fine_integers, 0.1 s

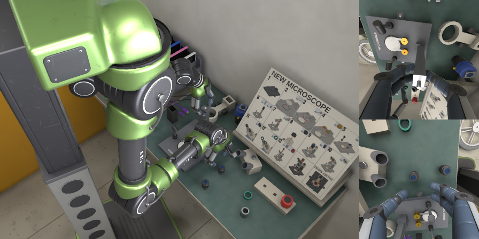R 403 -98 836, 0 1 -100, -98 -20 0, 44, tips 0 -31 146, 12 30 147, -12 30 147. L 447 90 897, 6 -27 -96, 97 26 -1, 16, tips 0 17 145, 12 -15 146, -12 -16 146. Base. Camera -59 -692 1991, 28 56 -78, 89 -45 0
40271,-9797,83594,-24272,19813,162,4395,0,-3114,14588,1152,2965,14660,-1151,3017,14700,44683,8969,89694,17759,23109,-2597,1559,0,1712,14500,1151,-1538,14576,-1151,-1577,14554,0,0,0

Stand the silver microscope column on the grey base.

40256,-9787,83601,-24273,19813,159,4409,0,-3121,14584,1151,2966,14652,-1152,3027,14694,44641,8926,89135,17756,23104,-2592,61,0,-994,13198,1151,863,13471,-1151,776,13415,-2,2,-1
